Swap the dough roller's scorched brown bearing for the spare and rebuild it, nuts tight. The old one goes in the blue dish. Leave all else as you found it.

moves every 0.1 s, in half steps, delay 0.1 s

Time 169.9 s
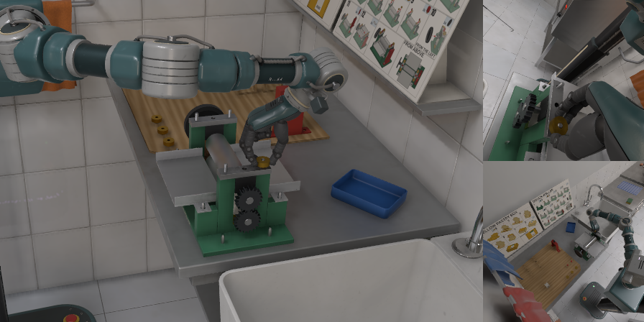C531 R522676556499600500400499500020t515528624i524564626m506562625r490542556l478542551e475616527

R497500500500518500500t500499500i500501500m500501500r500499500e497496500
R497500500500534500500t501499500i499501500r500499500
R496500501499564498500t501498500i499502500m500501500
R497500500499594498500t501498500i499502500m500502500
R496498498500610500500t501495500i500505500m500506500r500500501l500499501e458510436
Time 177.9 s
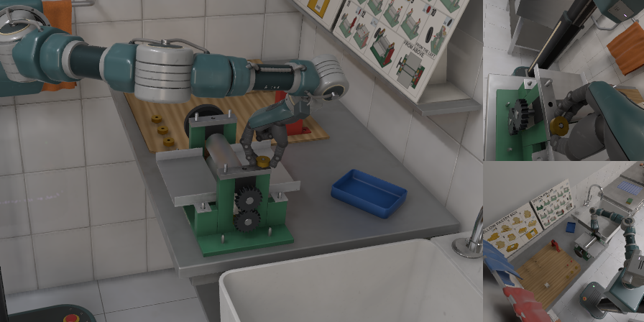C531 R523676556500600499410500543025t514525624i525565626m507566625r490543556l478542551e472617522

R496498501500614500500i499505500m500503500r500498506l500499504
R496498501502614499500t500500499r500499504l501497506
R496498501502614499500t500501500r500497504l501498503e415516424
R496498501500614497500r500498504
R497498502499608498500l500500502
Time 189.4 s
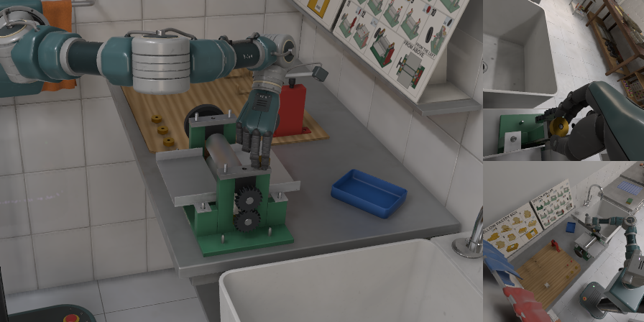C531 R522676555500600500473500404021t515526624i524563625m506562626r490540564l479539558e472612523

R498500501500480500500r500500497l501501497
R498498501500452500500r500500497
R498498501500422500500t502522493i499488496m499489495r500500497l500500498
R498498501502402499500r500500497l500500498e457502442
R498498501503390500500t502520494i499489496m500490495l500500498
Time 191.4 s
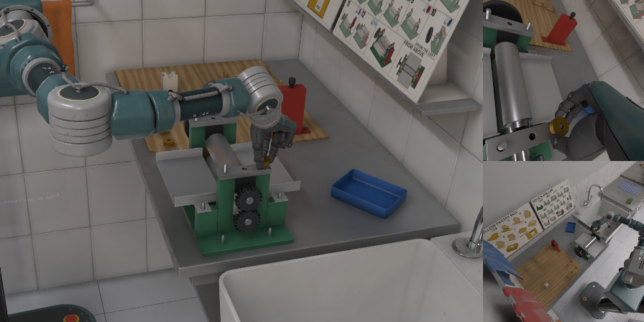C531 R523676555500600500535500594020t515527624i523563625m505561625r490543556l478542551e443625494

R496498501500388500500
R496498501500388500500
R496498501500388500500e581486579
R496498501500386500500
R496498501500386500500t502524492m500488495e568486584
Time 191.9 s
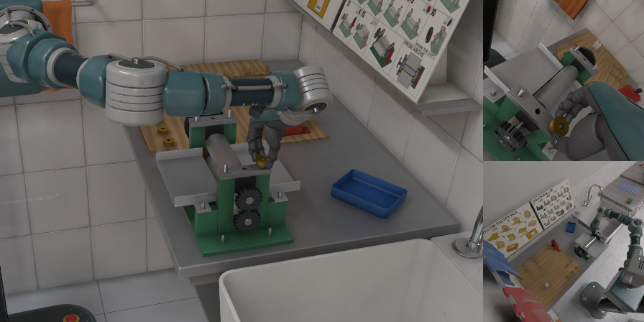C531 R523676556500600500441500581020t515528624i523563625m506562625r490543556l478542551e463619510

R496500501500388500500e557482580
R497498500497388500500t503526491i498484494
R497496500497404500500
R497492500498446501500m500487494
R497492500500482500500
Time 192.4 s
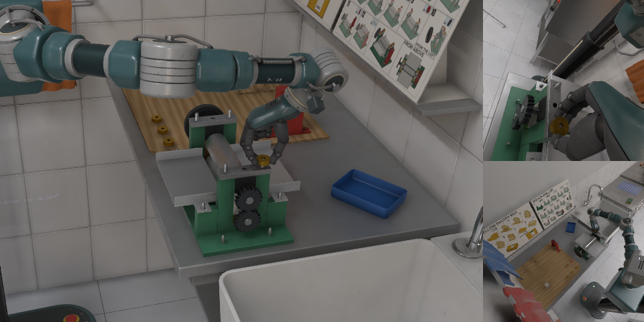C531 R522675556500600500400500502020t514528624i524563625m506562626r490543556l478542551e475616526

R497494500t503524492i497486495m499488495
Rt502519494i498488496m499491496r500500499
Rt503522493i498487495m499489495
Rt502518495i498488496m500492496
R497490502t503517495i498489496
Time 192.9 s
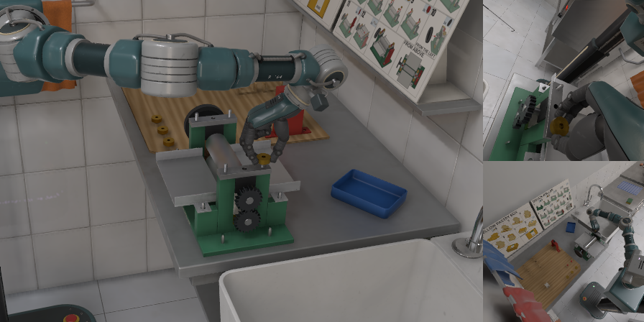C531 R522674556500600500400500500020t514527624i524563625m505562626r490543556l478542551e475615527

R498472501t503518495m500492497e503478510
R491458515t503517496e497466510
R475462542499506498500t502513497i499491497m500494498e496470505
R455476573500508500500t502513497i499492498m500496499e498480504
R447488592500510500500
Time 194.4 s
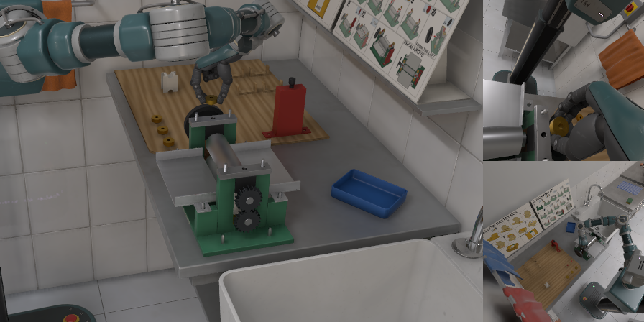C531 R493668612500600500403500522020t514526624i524563625m506562626r490543556l478542551e479604540

R446516597500512500500e520520552
R447532595503512500500e519516556
R449546590503510500500e517516561
R450554589503510500500e516522566
R452556588502510499500e514526570
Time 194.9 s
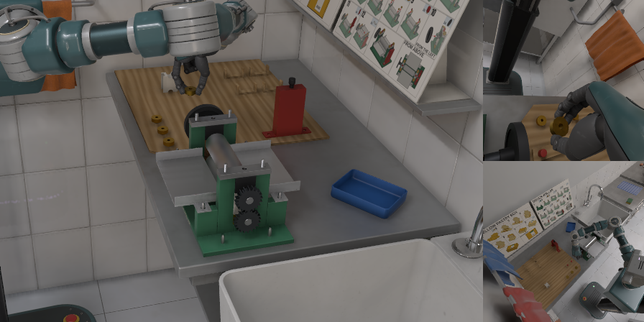C531 R480676636500600499405500531020t514526624i524563625m506562626r490543556l478542551e483608555

R452556588502512499500e511526573
R451556586502512499500e508528575
R451556586502510499500e503528576
R452556588502510499500e500534581
R452556588502510499500t503516496i498489496m500494498e497546578
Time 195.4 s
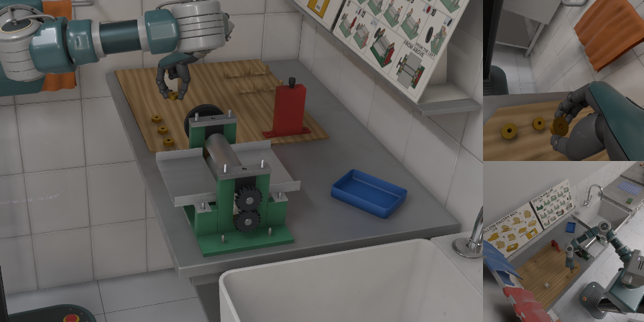C531 R469690658501600499408501540020t514527624i524563625m506562626r490543556l478542551e486614574

R452556588502510499500e495566572
R452556588502510499500e492578567
R453554587503510500500e484562573
R455552583502510499500
R461548571502510499500
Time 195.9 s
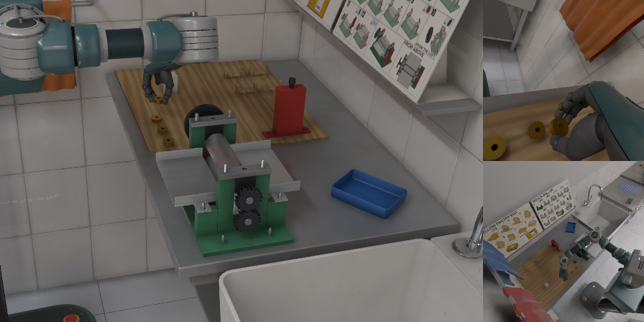C531 R457704680500600500412500548021t515526624i524562625m506561626r490543556l478542551e483628593

R473538546
R486534524
R495532509t502515496i499490496m500496498
R497526502t502511498i499493498m500497499
R497514500
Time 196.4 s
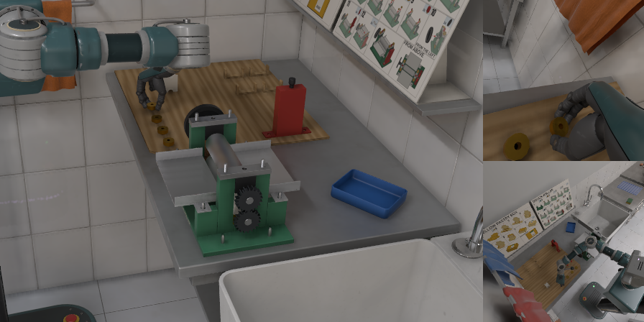C531 R453714689501600500414500551021t515526624i524562625m506562626r490543556l478542551e479636604

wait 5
R499500498
hold
hold
hold
Rt500507498i499495498m500498499
Rt500501500i500499500m500499500
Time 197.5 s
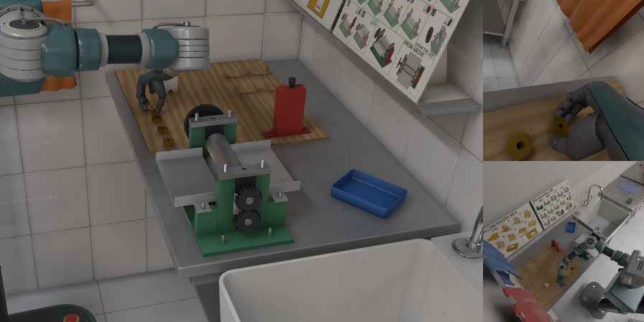C531 R453715689501600500414500551021t515526625i524563625m506562626r490543556l478542551e479637604

Rt500499500i500501500m500501500
Rt500499500i500502500m500502500
Rt500498500i500502500m500503500
Rt500498500i500503500m500503500
Rt500494500i500507500m500510500r500498502l500499502
Rt500496500i500507500r500499504l500499503
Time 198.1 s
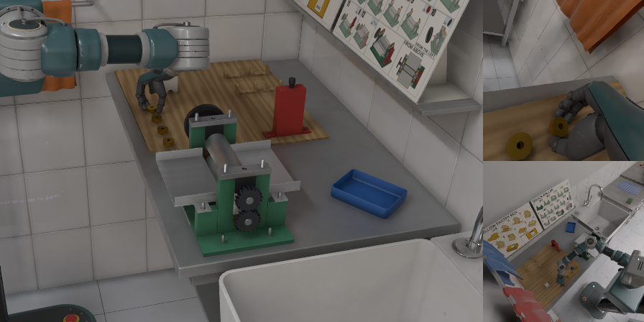C531 R453715689501600500414500551027t515523625i524566625m506565626r490543556l478542551e479637604

Rt500498500m500507499r500497505l501498506
Rm500502499r500499506l500500504
Rr500500504l500500502
Rr500501504l500500502
Rr500500502
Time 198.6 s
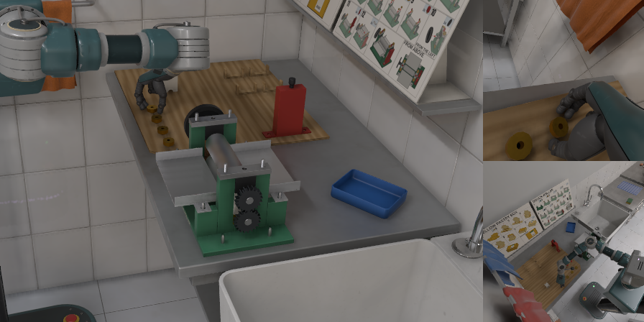C531 R453715689501600500414500551038t515520625i524573625m506574625r490540563l478540556e479637604

R499498498r500500502
R499492498l501500502
R499474498r500500501e503482498
R504456489500504500500e509464488
R515438468500510500500l500499501
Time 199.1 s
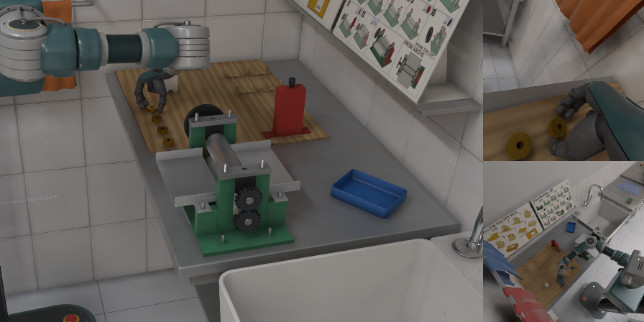C531 R453713689501600500414500551038t515520625i524573625m506573625r490541565l479540559e479636603

R529432442500516500500
R541434420500520500500
R549436406500524500500e524444390
R551438402498526501500e514444385
R549438404498524501500e504448385
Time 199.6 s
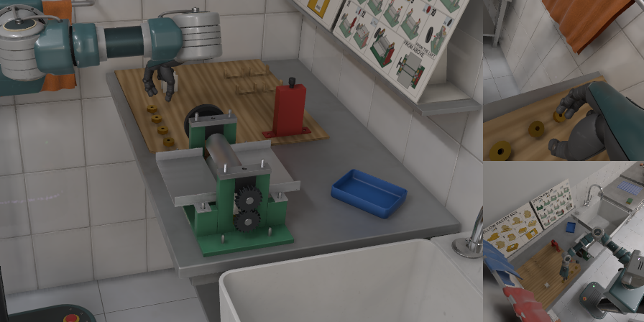C531 R461697673501600501422500563038t515520625i524573625m506573625r490541566l478539560e486622583

R549442404498524501500e495456382
R550440405497524500500
R550440405497526500500
R552440407498526501500e473476390
R550440405500524500500e464476391
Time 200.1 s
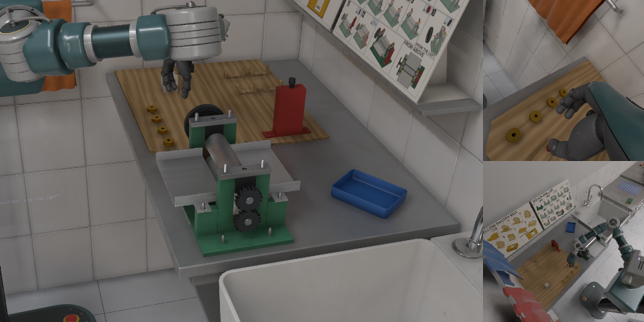C531 R475681648501600500438500579038t515520625i524573625m506573625r490541566l478539560e484610553

R550446405500524500500e459484398
R552462401497526500500e457498402
R554480400497528500500e456508410
R554498400497526500500e455518416
R547514413498522501500e461522434
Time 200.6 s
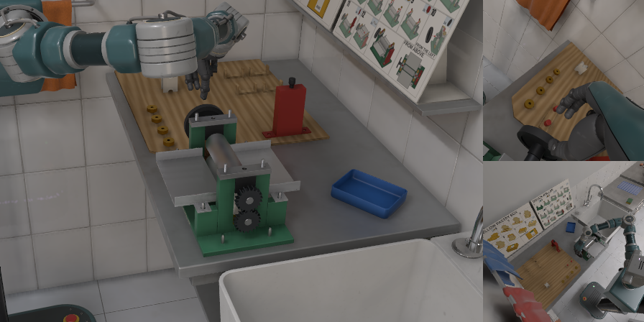C531 R489670622501600500458500591038t515520625i524573625m506573625r490541566l478539560e473607527

R533528439500516500500
R517538467499510498500
R506542488
R499534498
R497520502
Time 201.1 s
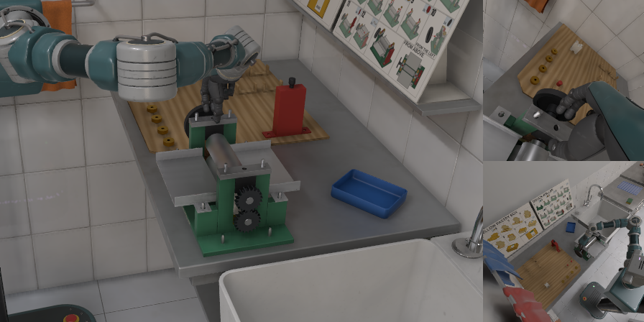C531 R497677607501600500471500596038t515520625i524573625m506573625r490541566l478539560e467613516

hold
R496498501500500500500
hold
Rt500506500i500495500m500496500
Rm500495500
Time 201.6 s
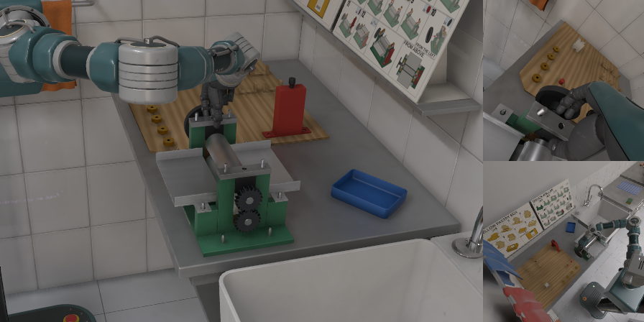C531 R496680607500600500470500596038t515520625i524573625m506573625r490541566l478539560e467614516

Rt500506500i500495500
Rt500505500i500495500m500495500
Rt500505500i500495500m500495500
Rt500505500i499494500
R497500502t500502500i499498500m500499500
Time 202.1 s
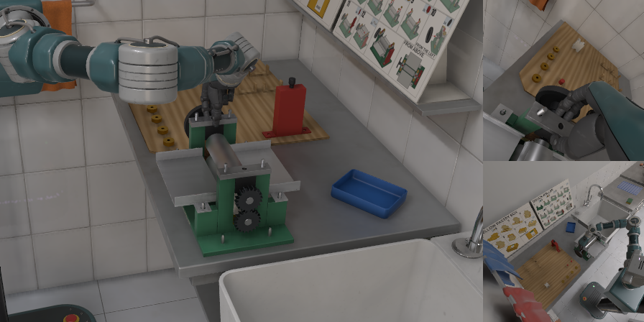C531 R496680607500600500470500596024t515527625i524566626m506567625r490541566l478539560e467614516

Rt501509497i499496498m500497498r500500499l501501499
Rt502516495i499493497m500494497r500500497l501500497
Rt502519494i499491497m500493497
R497494502r500500497l501500497
R497482502m500493498r500500497l501500497
R498468501
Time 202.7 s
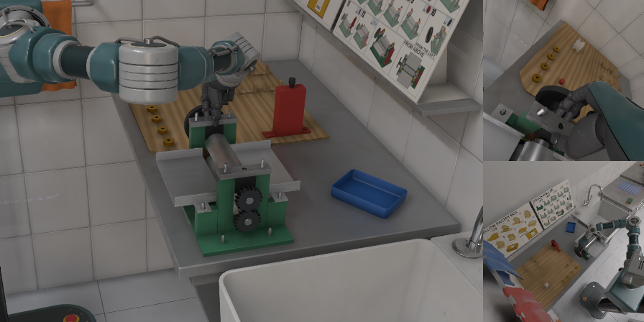C531 R496680607500600500471500596021t515529624i524565625m506565625r490541563l479539557e467614516

R497460500t501517495r500500497l500500498
R496456501l500500498e494482499
R497458502r500501497l500500498
R497466502
Rm499492497r500501498l500501498
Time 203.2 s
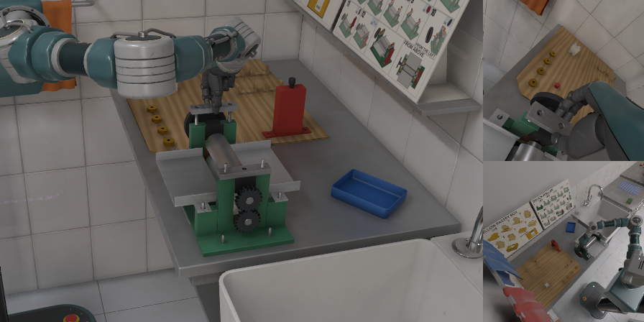C531 R496671608501600500470500596021t515529624i524565625m506566625r490540559l479539553e466610516

hold
hold
Rt502517495r499501499l500501499
hold
R495498504
hold
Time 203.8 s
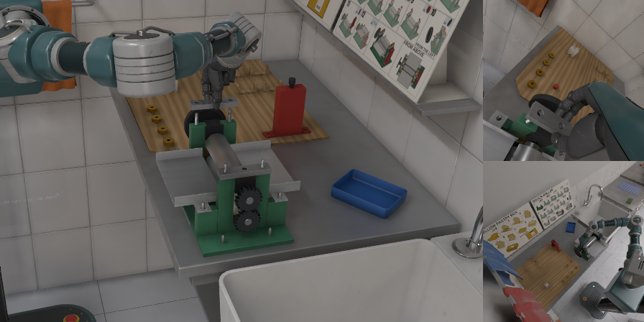C531 R496669607500600500471500596021t514529624i524565625m506566625r490542556l478541551e466610516

hold
hold
R493492521
R488488543
R482494575
R478506596e539478566
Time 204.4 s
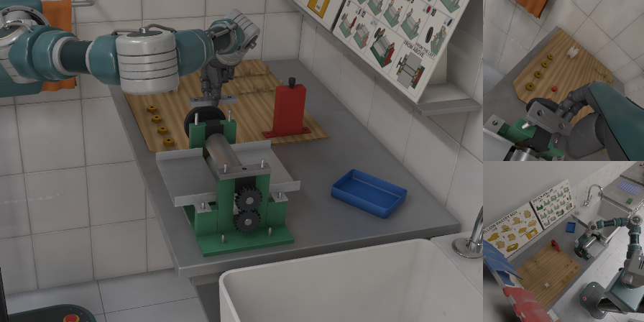C531 R495668611500600500470500596021t514529624i524565625m506566625r490542556l478541551e468609519

R475520608e544480582
R475528608e542488586
R476542602e539500589
R475550598e536508591
R476558597e531514592
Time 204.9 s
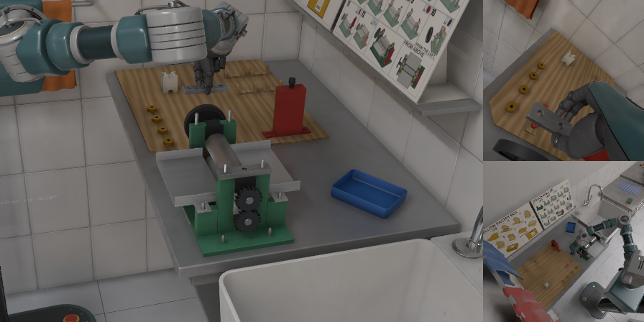C531 R490674638500600499470501595021t514529624i524565625m506566625r490542556l478541551e478605540

R476558597e526518596
R478558598e522524600
R478558598e516528602
R478558598e510534604
R476558597e503538602
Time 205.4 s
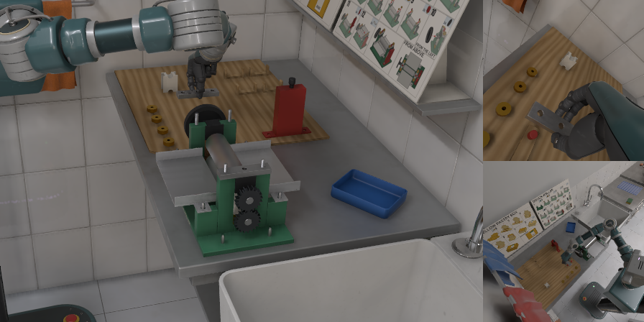C531 R485689663500600499470501595021t514529624i524565625m506566625r490542556l478541551e485609566

R476558597502500496500
R478558596
R480554594
R482552588e479552587
R486544564
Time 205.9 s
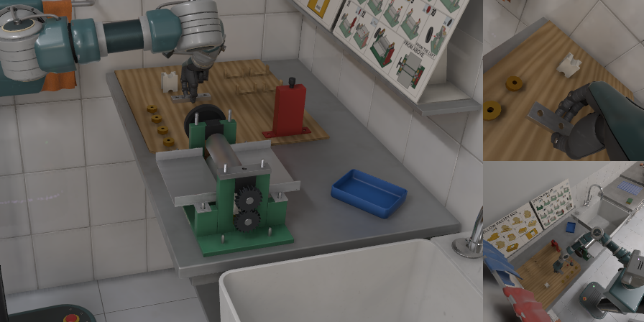C531 R480704687501600500470501595021t514529624i524565625m506566625r490542556l478541551e484621591

R491538537
R497530515
R498528504
R500516500
R499506498
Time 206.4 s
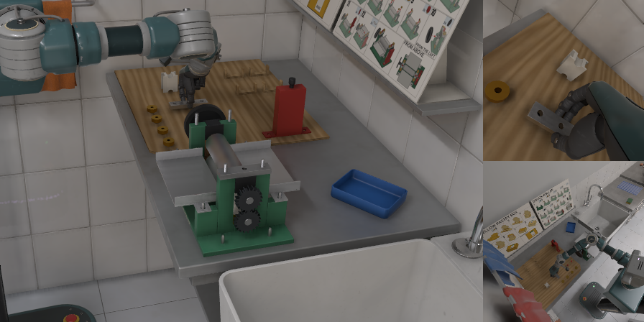C531 R478714697502600500470500595021t514529624i524565625m506566625r490542556l478541551e480629602

hold
hold
Rt501508498i499495499m500496499
Rt500499500i500499500m500499500
Ri500501500m500501500
Rt500499500i500502500m500502500
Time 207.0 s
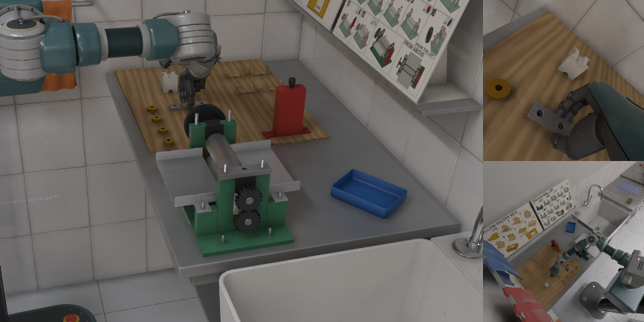C531 R478715697502600500470500595023t514528625i524565626m506566625r490542556l478541551e480630602

Rt500499500i500503500m500503500
Rt500498500i500503500m500503500
Rt500492500i500508500m500506500r500500502l500500503
Rt501491500i500508500m500504500r500498506l500499503
Rt501491500i499507500l501498506
Rt501496500i499504500r500499503l500500504
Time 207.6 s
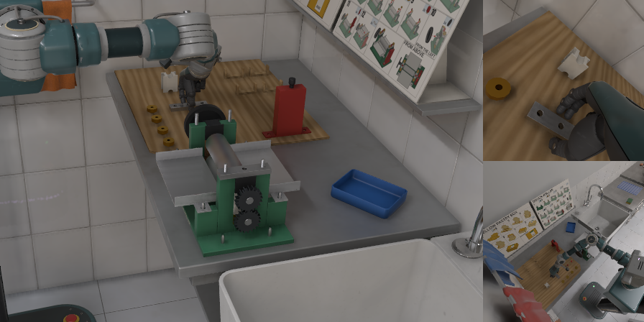C531 R478715697502600500470500595038t515520624i524574625m506573625r490541560l478540554e480630602

Rt500501500r500500502l500500503
Rr500500502l500500502
R497490500l501499503
R498472497i501499500r500500503
R504448482t500504500m500499500l501500501
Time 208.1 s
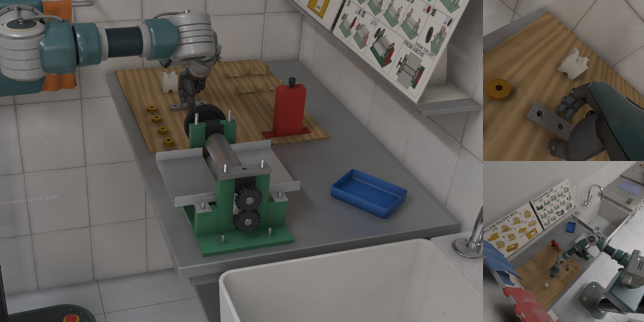C531 R478714697502600500470500595040t515520624i523577625m506573625r490540564l478539559e481630601

R510434454t500508499i500496500m500497499r500500499l500500499e516448452
R516428427t499500500i500497500m500501500r500500501l501500500e520438424
R522430404t500497500e519444404
R523434393l500500501e515454389
R524436390t500498500e508462387
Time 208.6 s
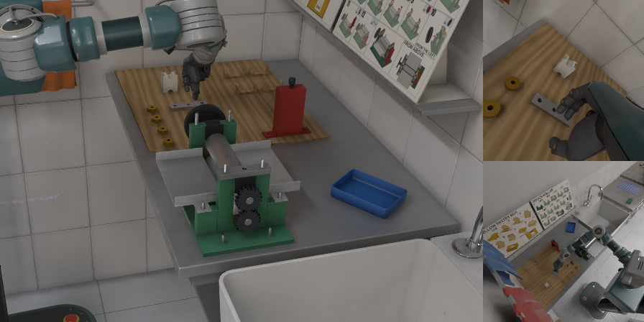C531 R482697681502600501470500595036t515521624i524573625m506573625r490540566l479539560e484616587

R525436392e500466386
R523436393e493474387
R523436393498500501500e486480387
R525436392e478486388
R525436392e471490388
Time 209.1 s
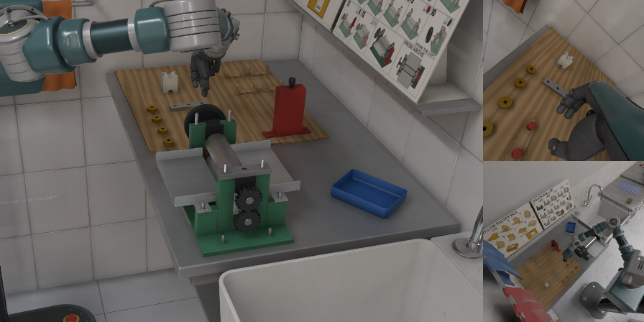C531 R489681653502600501471500596038t515520624i524573625m506573625r490540566l478539560e483607557

R525438392e466496395
R525450389e463504400
R528470382e458516401
R530486378e455524406
R530492375e453530413
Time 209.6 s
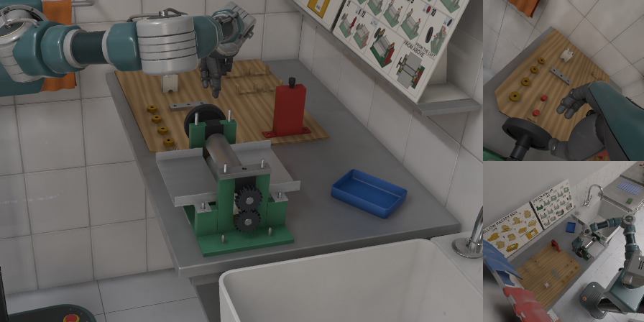C531 R496669623502600501471500596038t515520624i524573625m506573625r490540566l478539560e474606530

R530494375e450530420
R530500375498500501500e450530430
R530504375e449528438
R530506375e454532447
R530506375e458528456
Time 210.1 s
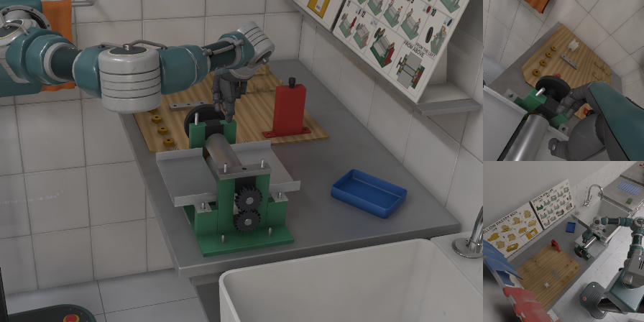C531 R504669591501600501471499596038t515520624i524573625m506573625r490540566l478539560e461613509

R530508375e461524462
R530508378e467522470
R529510381e476520478
R523518399e481512485
R514528431e491512492
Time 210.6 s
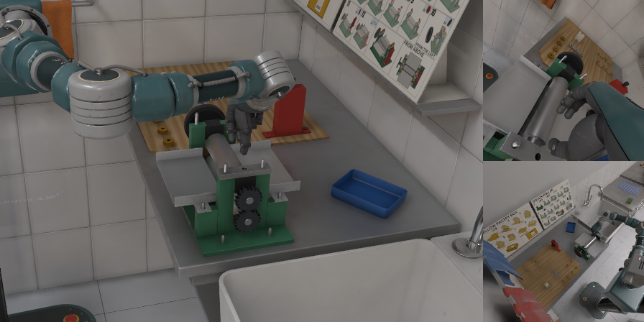C531 R511671560501600501471499596038t515520624i524573625m506573625r490540566l478539560e451620500

R507536464
R502540486
R500532497
R498516501
hold
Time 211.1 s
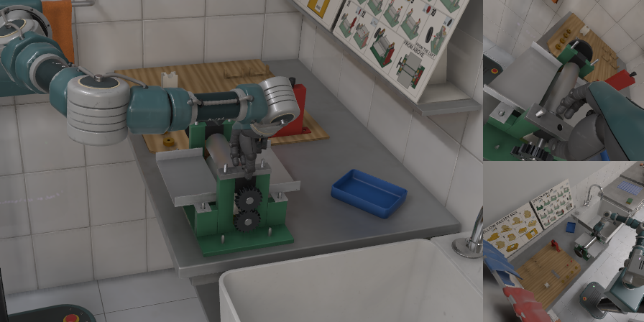C531 R513680553501600500471500596038t515520624i524573625m506573625r490540566l478539560e449622498

R496498501
hold
hold
Rt500503500i500497500m500497500
Rt500505500i500495500m500495500
Rt500505500i500495500
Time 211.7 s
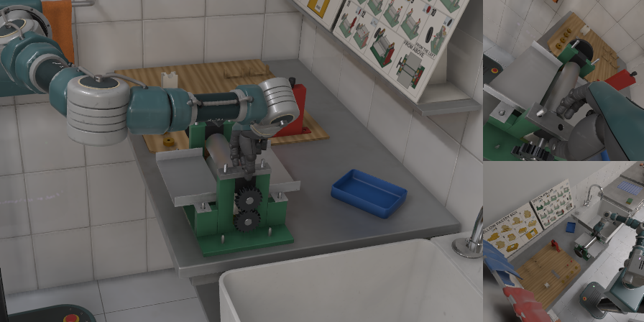C531 R513680553501600500471500596035t515521624i524571625m506572625r490540566l478539560e449622498

Rt500504500i500495500m500495500
Rt500504500i500495500m500495500
Rt500504500i500495500m500495500
Rt500499500i500495500m500495500
R497500502t500501500i500499500m500499500
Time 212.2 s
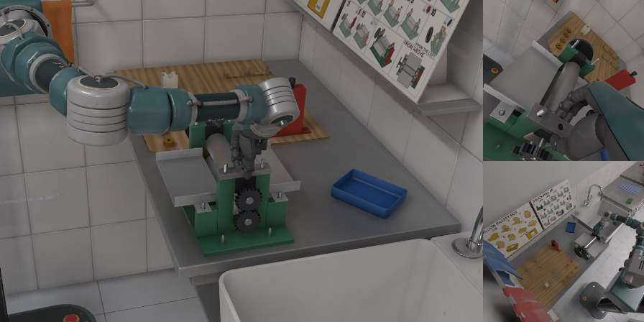C531 R513680553501600500471500596023t515526625i524564626m506565626r490540566l478539560e449622498

Rt501508498i499497499m500497499r500500499l501500499
Rt501516496i499495498m500495497r500500497l501500497
R497498500t501520495i499492498m500493497
R497486502t501518495r500500497l501500497
R497472502i499491497m500492497r500500497l501500497
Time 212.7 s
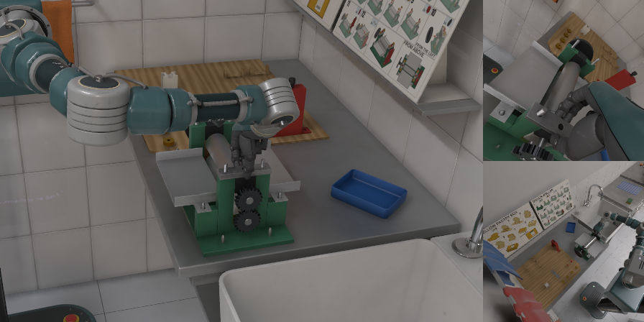C531 R513680552501600500471500596021t515528624i524564626m506564625r490540564l479539557e449622498

R497460502500500500500
R496454501r500500497l500500498
R496458501r500501497l500500498
R498464501
R498478501t502517495r500501497l500501498
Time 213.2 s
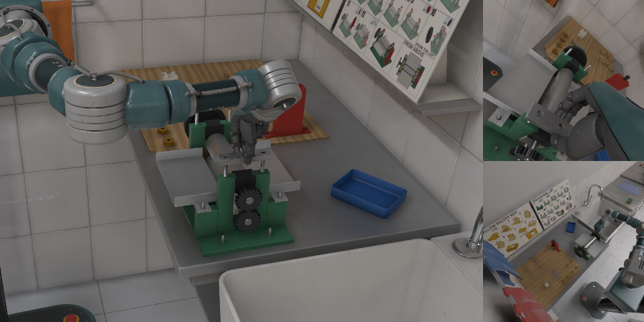C531 R513671552501600500471500596021t515528624i524563625m507564625r490540559l479539554e449621498

hold
hold
Rr500501499l500501499
R496496505
R492492522
R488488543r499501499l500501499
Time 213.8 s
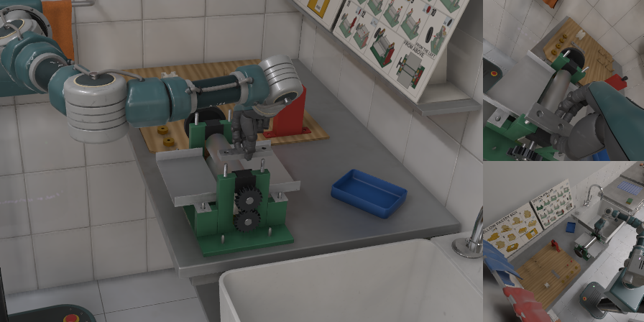C531 R513669553501600500471500596021t515528624i524563625m507564625r490542557l478541551e449621498

R480488572e514486512
R475492595e522480518
R471494609e530480525
R469494610e533480530
R469494610
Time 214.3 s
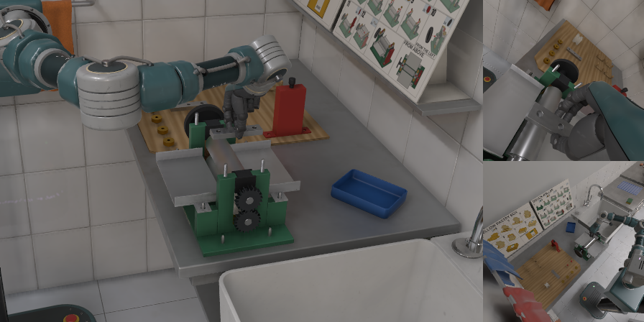C531 R508667574500600500470500596021t515528624i524563625m507564625r489542556l478542551e454617502

R470494612
R470496612
R470496612e545474554
R470496612e544470560
R470498612e544472567
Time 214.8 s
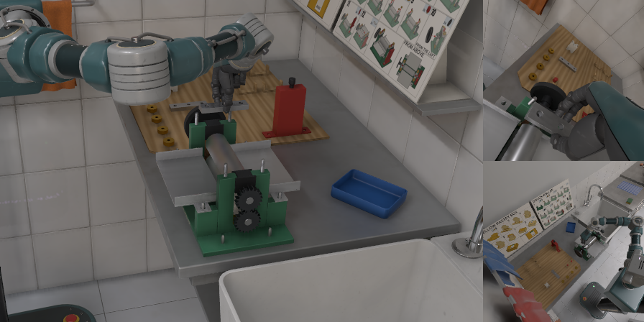C531 R501667603500600500470501596021t515528624i524563625m507564625r489542556l478542551e464612513

R472506610e545482571
R472516608e545488577
R473528605e543494581
R473538602e539500583
R475550598e537508583
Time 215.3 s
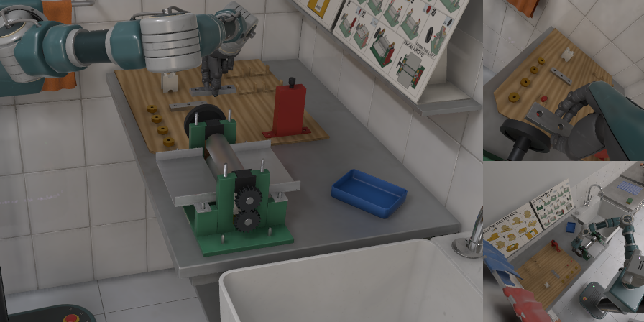C531 R495671631500600500470500595021t515528624i524563625m507564625r489542556l478542551e475606532

R477562591e535518587
R476568587e530522588
R478570586500500500500e526530586
R479568587e522534590
R479570587e517538593
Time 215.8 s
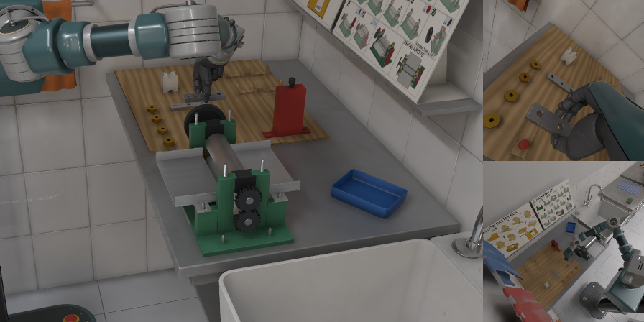C531 R489688654500600499470501595021t515528624i524563625m507564625r489542556l478542551e484609555

R478570588e511542595
R478568588502500499500t503517495r500501500e505548595
R479566584e499548590
R482560575
R488550553
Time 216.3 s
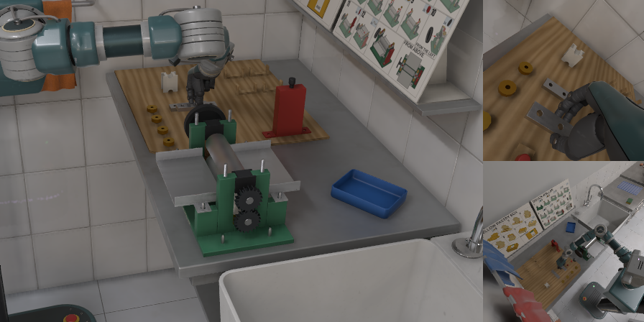C531 R484706676500600500470500595021t516528624i524564625m507564625r490543556l478542551e486620579

R492538529
R496532511
R497528502
R498516501
hold
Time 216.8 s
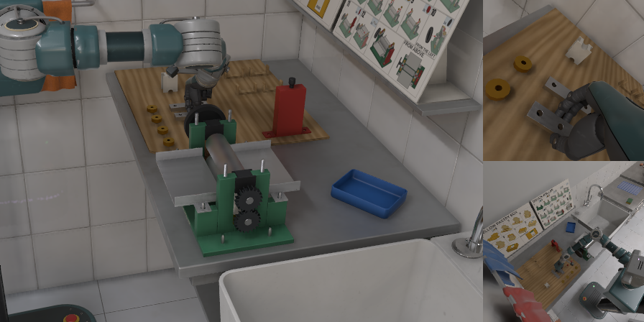C531 R483715682500600500470500595021t516528624i524564625m507564625r490543556l478542551e485628588

hold
R498502501t501513496i499493498m499494497
Rt500504499i500498499m500498499
Rt500499500i500501500m500501500
Rt500499500i500502500m500502500
